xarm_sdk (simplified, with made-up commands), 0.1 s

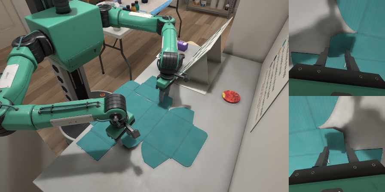R 656 -261 34, 1 8 -100, -1 -100 -8, 45. L 660 45 33, 0 -7 -100, 0 -100 7, 45. Base. Camera 965 -535 689, -42 56 -71, 81 59 -1
right.set_servo_cartesian([655.8, -260.5, 33.8, -175.4, -0.4, -0.3])
right.set_gripper_position(351)
left.set_servo_cartesian([660.2, 44.6, 33.3, 175.8, 0.0, 0.1])
left.set_gripper_position(350)
base.move(0.0, 0.0, 0.0)

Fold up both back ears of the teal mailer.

right.set_servo_cartesian([656.2, -245.5, 52.8, -174.7, -0.5, -0.1])
right.set_gripper_position(339)
left.set_servo_cartesian([659.4, 29.3, 52.5, 175.1, 0.0, -0.1])
left.set_gripper_position(338)
base.move(-0.1, 0.1, 0.0)
